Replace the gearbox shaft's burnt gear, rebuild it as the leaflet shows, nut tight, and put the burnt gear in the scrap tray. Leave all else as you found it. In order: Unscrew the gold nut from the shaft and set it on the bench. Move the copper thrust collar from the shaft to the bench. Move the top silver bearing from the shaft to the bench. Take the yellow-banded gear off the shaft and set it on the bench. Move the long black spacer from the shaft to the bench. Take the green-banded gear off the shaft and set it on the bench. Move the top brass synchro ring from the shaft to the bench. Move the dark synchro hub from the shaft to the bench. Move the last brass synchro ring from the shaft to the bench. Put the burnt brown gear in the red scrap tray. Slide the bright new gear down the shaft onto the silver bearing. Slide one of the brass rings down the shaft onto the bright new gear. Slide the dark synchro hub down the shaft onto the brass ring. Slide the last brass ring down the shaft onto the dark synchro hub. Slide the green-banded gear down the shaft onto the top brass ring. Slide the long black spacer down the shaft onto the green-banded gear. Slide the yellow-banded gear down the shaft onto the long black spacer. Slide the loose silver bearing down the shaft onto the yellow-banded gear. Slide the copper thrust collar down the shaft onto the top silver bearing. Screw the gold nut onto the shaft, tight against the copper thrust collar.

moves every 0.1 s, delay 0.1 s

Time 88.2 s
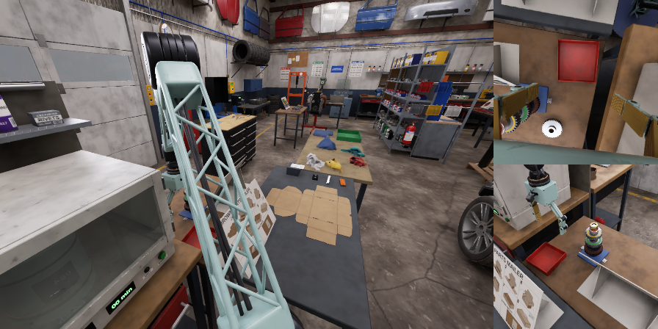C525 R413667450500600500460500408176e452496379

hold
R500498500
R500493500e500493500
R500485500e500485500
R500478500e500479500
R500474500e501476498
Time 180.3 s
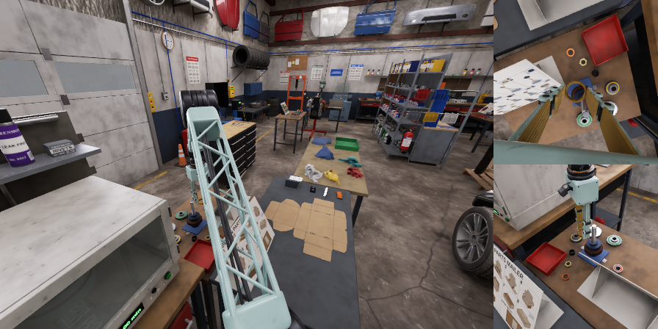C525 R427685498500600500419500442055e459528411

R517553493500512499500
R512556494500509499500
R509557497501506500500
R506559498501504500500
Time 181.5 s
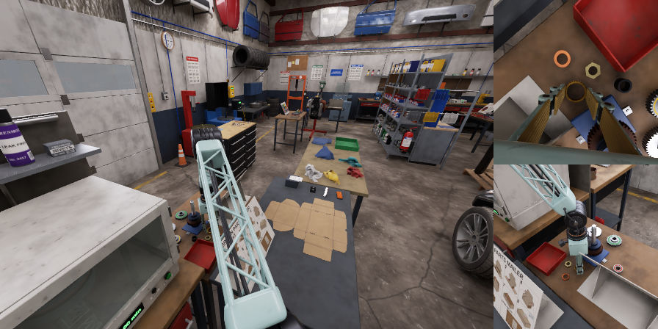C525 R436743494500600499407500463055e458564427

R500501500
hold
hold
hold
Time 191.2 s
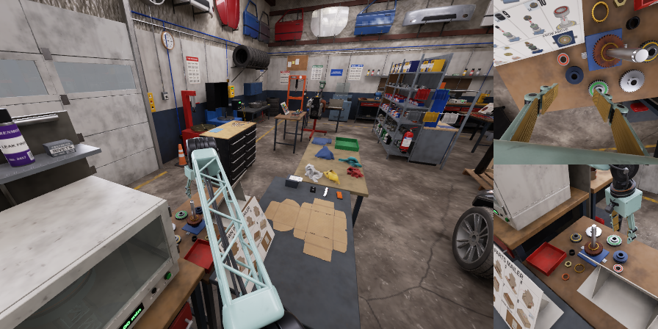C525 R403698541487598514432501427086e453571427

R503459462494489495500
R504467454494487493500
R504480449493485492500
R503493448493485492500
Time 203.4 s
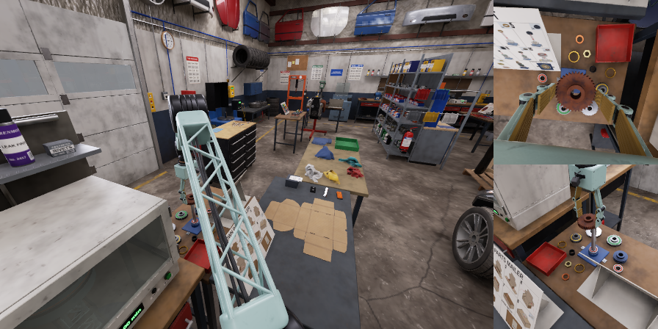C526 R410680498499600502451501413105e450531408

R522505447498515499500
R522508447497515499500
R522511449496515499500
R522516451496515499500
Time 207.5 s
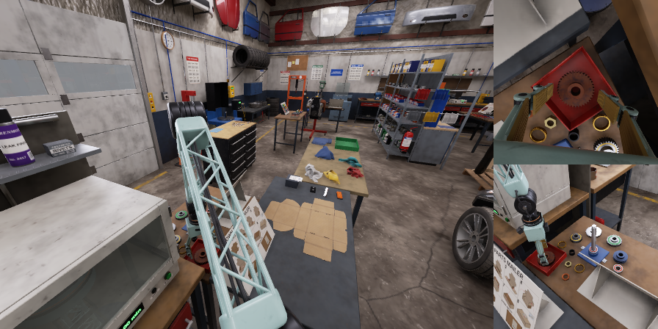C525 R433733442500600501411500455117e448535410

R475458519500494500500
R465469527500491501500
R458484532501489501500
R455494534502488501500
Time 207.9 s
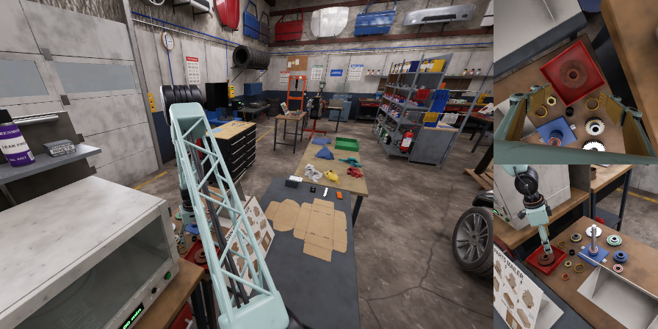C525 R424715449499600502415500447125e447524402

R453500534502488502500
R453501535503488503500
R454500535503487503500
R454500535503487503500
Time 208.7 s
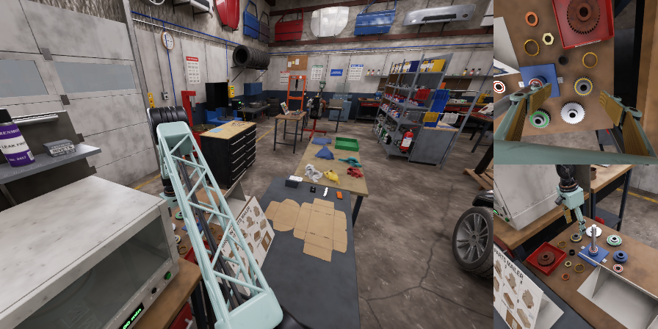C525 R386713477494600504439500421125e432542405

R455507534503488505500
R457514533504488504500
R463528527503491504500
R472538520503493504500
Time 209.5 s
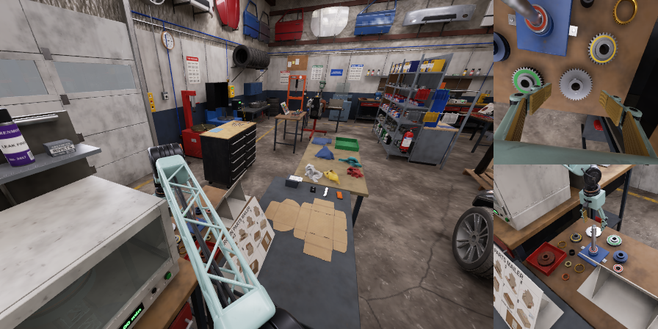C525 R360731497488599504460499408125e422578413

R500508500
hold
hold
hold
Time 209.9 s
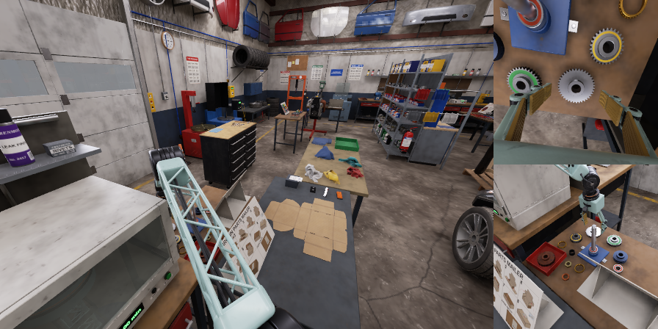C525 R360735497487599506460500408125e422579413

R500505500
R501511500
R501518499
R500520500
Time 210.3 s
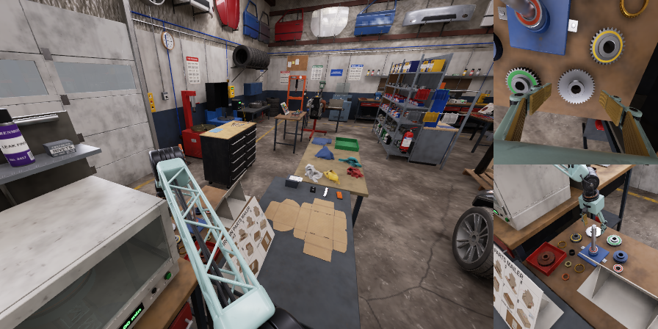C525 R360737497486599506460500408125e421581413

R500516500
R500510500
R500504500
hold
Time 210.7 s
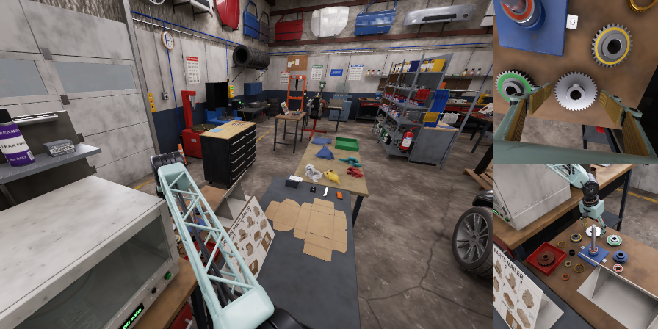C525 R360743497486599506460500408125e421586414

hold
R500499500500499500466
hold
R500500500500500500500
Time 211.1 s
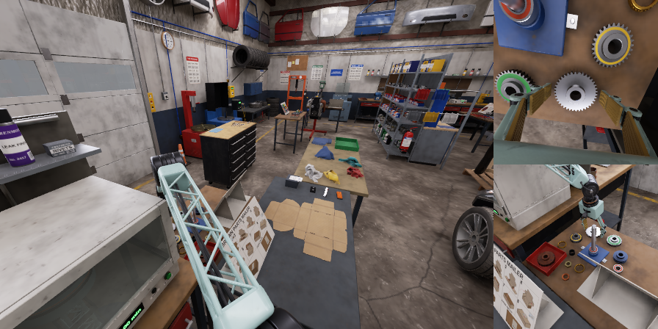C525 R360744497486599506461500408124e421586414

R500500500
hold
hold
hold
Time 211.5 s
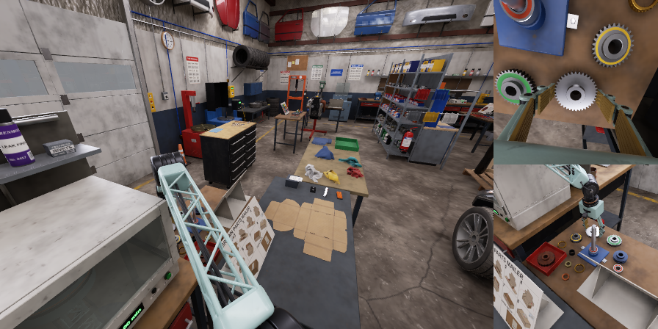C525 R360744497486599506461500408104e421586414

hold
R500495500
R500487501
R500473501
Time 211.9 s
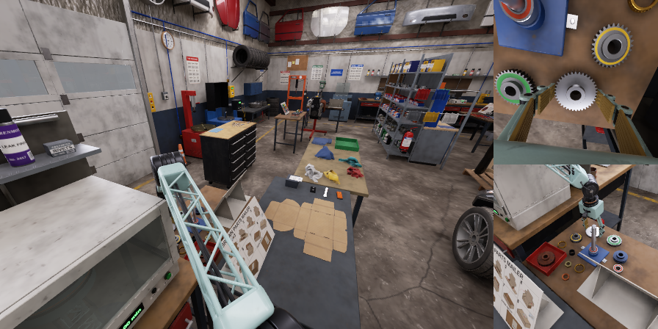C526 R360744496486599506461500408104e421586414

R500458501
R502443500
R503438501
R505436501
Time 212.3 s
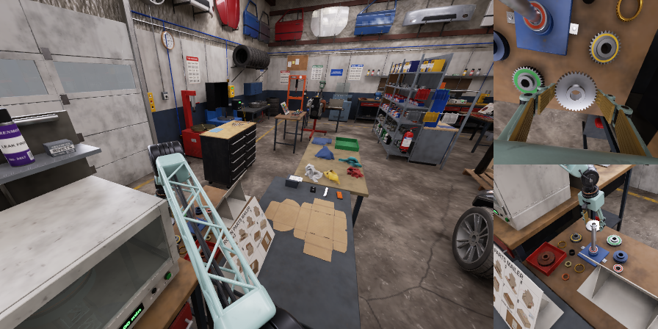C526 R361727497486599507460500408104e423574412

R507439502
R512440502
R517440504
R523443505
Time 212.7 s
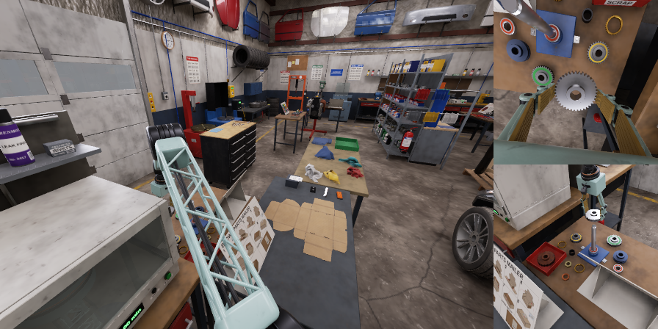C525 R364703498486599506461500408104e427556409

R528447507
R536453508
R543460509
R550470511
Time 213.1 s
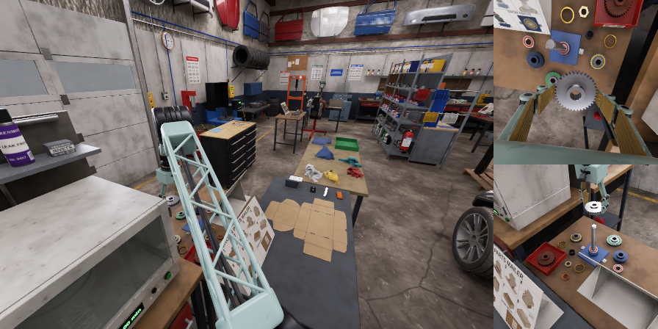C525 R377684501486599506461500408104e436540407

R553478511
R552490511
R548499511
R535511507
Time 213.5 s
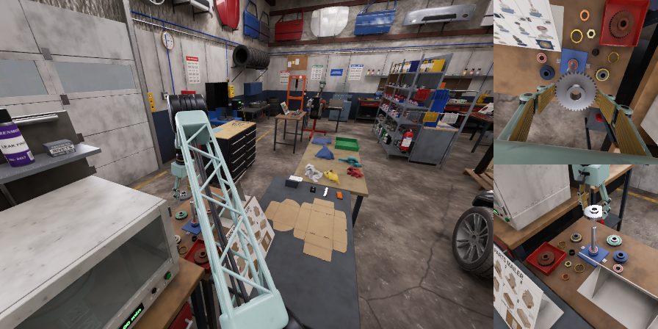C525 R398678505485599506461500408104e449531408

R520518504
R508517501
R502510500
R500501500
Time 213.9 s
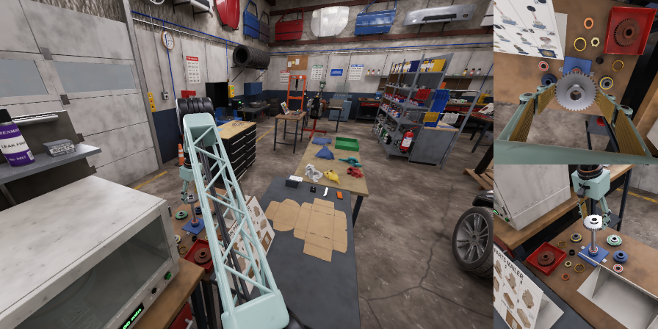C526 R406686507486599505461499408104e454534412

R500498500
hold
hold
hold
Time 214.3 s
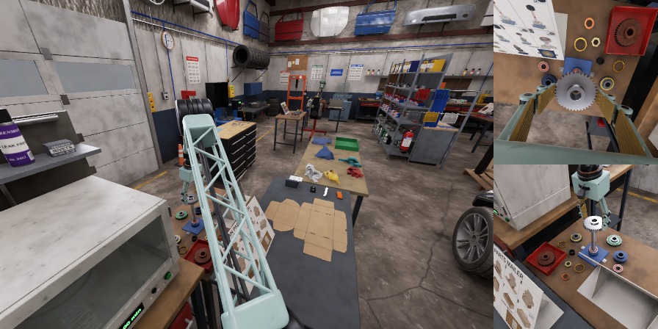C525 R406686507486599506461500408104e454535412

R500498499
R500501499
R500503499
R500502500
R501501500
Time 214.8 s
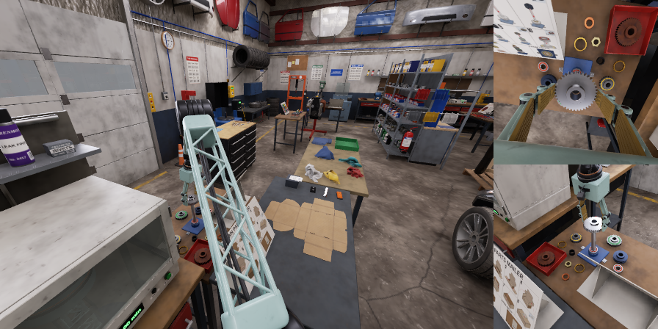C526 R406688507486599506461500408104e453536412

R501501500
R501502499
R500501499
hold
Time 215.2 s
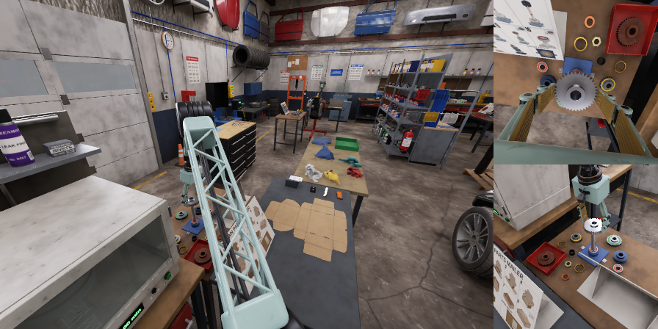C525 R406690507486599506461500408104e453537413

hold
hold
hold
R501502500
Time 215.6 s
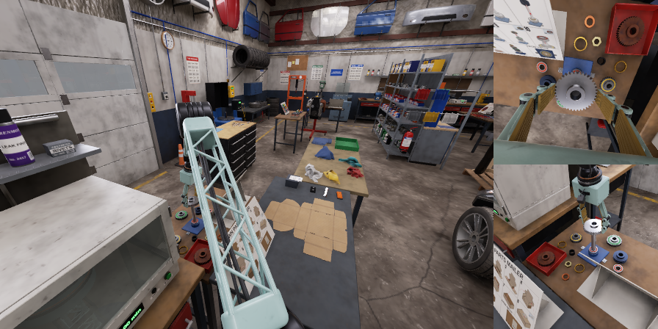C525 R406691507486599506461500408104e453538413

R501509500
R500520500
R500529499
R500536499
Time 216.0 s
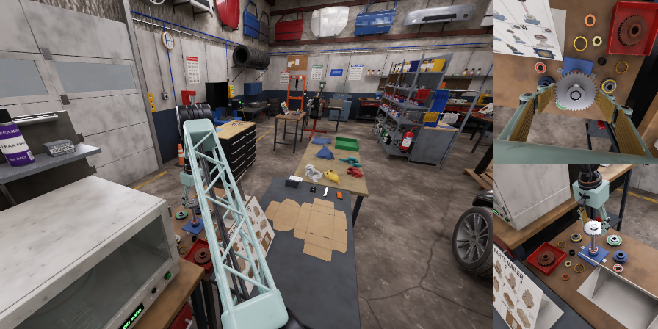C525 R406696507486599505461499408104e453541415

R500539499
R500539499
R501539500
R500536500
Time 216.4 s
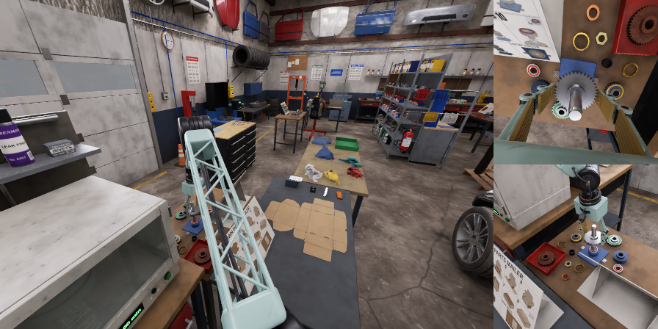C525 R406714507486599505461499408104e451553419

R500531500
R500522500
R501514499
R500506499
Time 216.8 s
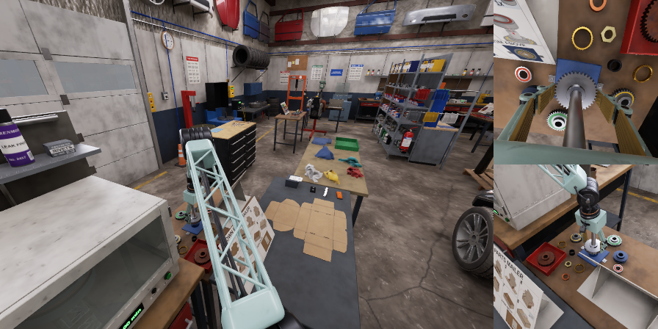C526 R406729507486599505461500408104e449563423

R500506500500500500515
hold
hold
hold
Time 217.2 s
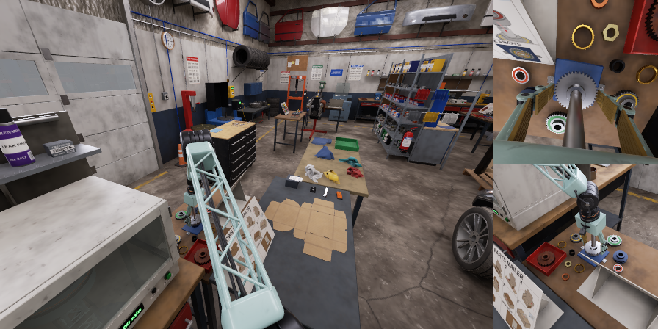C525 R406731507486599506461500408118e449565424

hold
hold
R500494500
R500486500
R500471500
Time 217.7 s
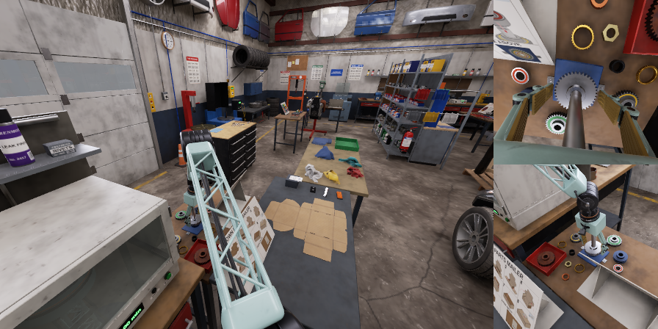C525 R406731507486599506461500408120e449565423

R500460499
R500448499
R500443499
R500442500
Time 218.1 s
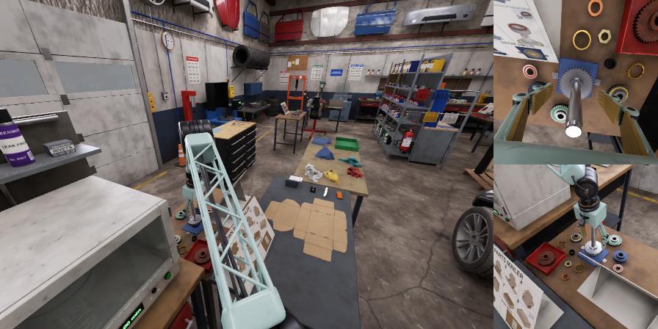C525 R406715507486599507460501408120e451553420

R500443500
R500445500
R500449499499500499460
R499461491498500499460
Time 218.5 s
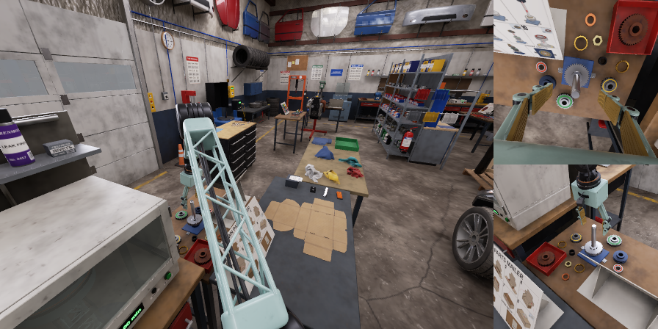C525 R406691507486599507460501408120e453537413

R497474479498500498460
R495491464498500497460
R494503452498500496470
R493514446497499495500
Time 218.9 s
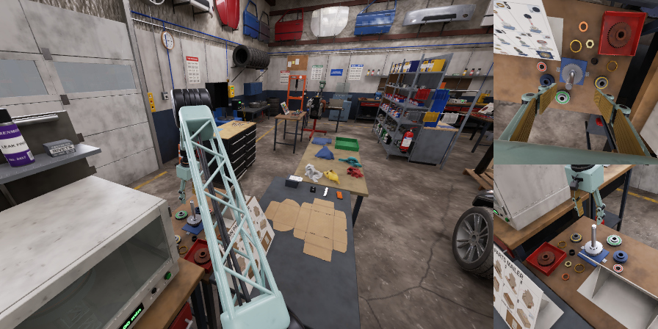C525 R405679499488599506460501408092e453526406

R493519445497499495500
R493526447496500495500
R494530451496500495500
R495538457497500496500
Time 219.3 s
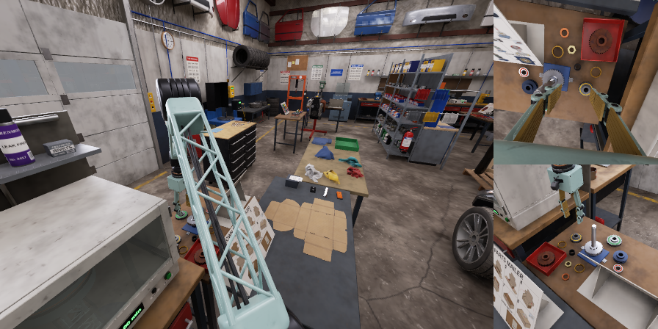C525 R402687476493600504460501408077e446519398

R495544462497500496500
R496548469
R497552476498500498500
R499553482
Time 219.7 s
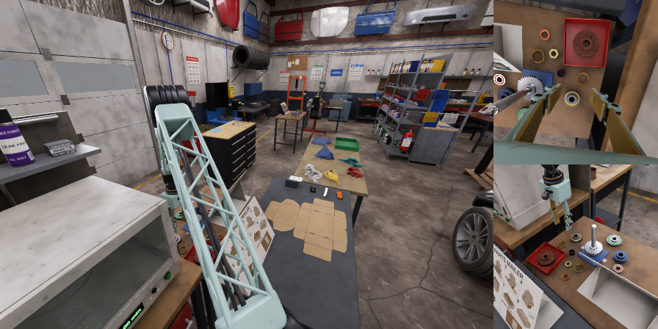C525 R400705460498600501460501408077e437525398

R498552487499500499500
R499545492
R500536496
R500524499
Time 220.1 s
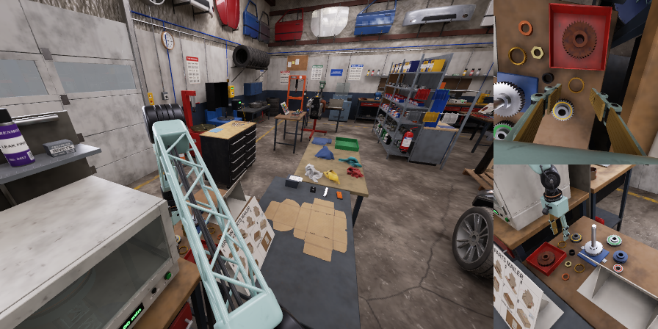C525 R399726454501600499460500408077e431540403

R500515500
R500506500
hold
hold
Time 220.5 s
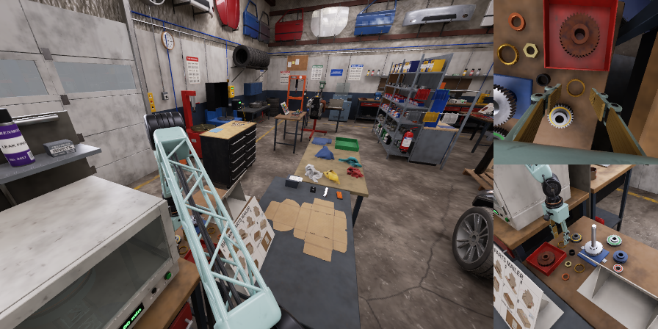C525 R399733454500600500460500408077e429546405

hold
R500505500
R500512500
R500519500
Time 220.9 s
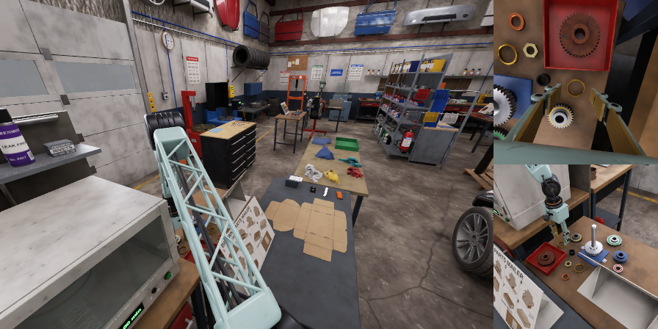C525 R399734454500600500460500408077e429546406

R500522500
R500518500
R500512500
hold
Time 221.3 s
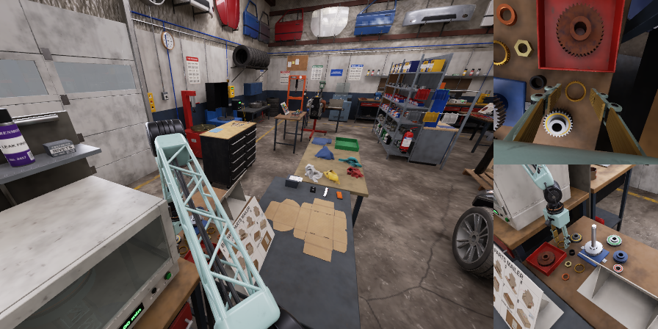C525 R399742453500600499460499408077e428553408

R500501500
hold
R500500500500500500466
hold
hold
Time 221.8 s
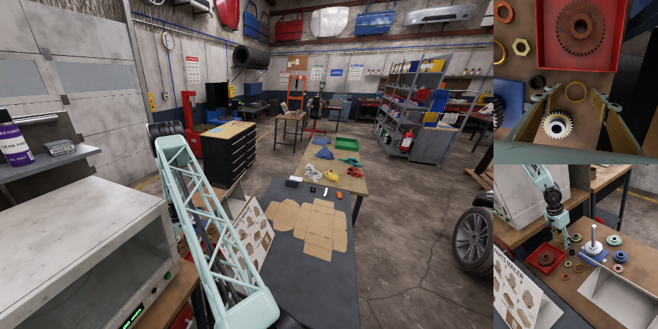C525 R399743454500600500460500408077e427554408

hold
hold
hold
hold
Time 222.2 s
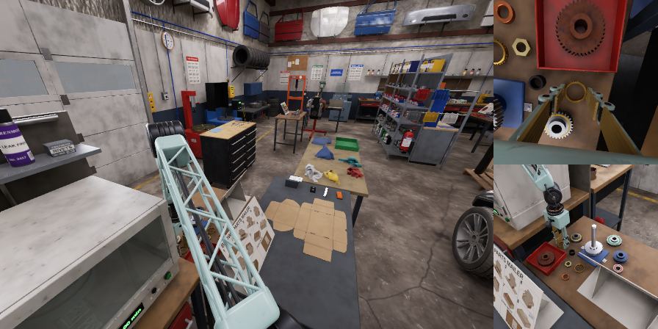C525 R399743454500600500460500408056e427554408

hold
R500495500
R500488500
R500476500
R500465500
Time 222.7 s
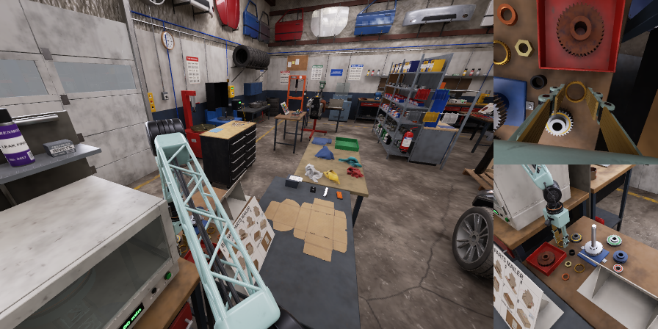C525 R399740454500600500460500408055e428552408

R500454499
R500447501
R500445504
R501445508
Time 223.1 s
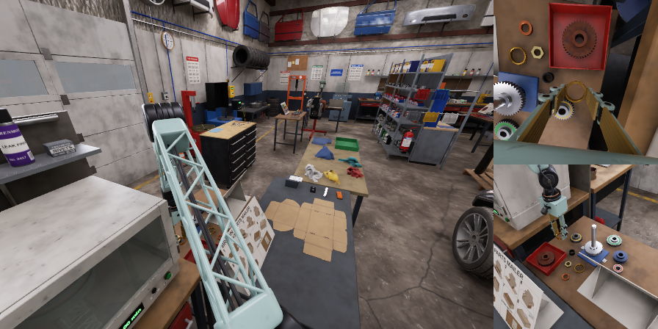C525 R399720454499600501460501408055e431537402

R502448516
R503451525
R504457534
R505463541
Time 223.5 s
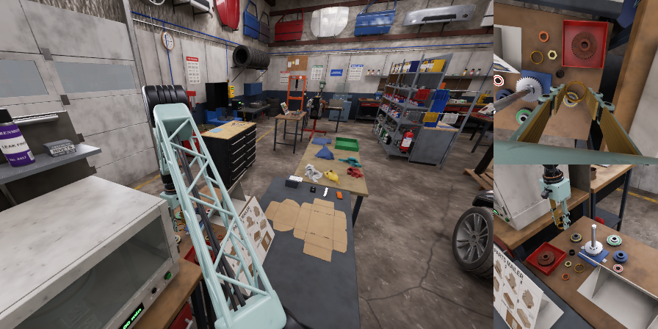C525 R400699462500600500460500408055e437524397

R506469546
R506475550
R506478552
R506481553
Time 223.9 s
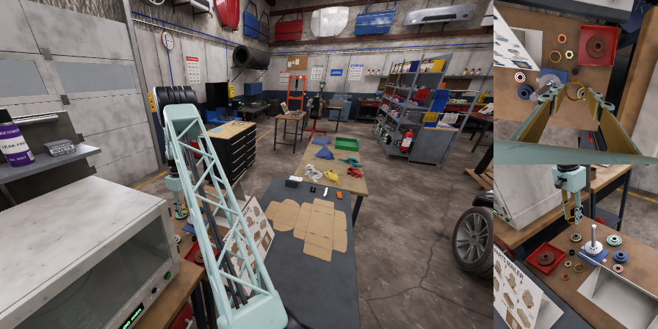C525 R402686481500600498460499408055e443525401

R507483551
R506487548
R505496539
R503509529
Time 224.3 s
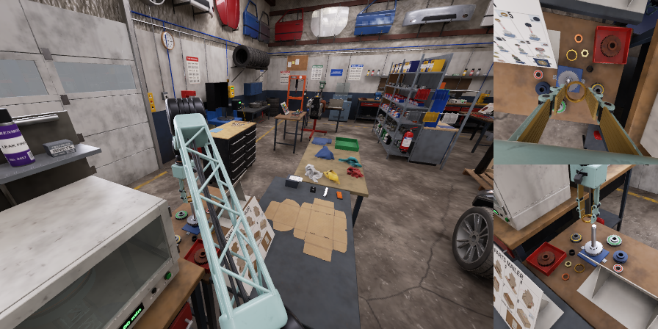C525 R405679501500600498460498408055e447534409

R502527517
R501541508
R501553502
R500556500
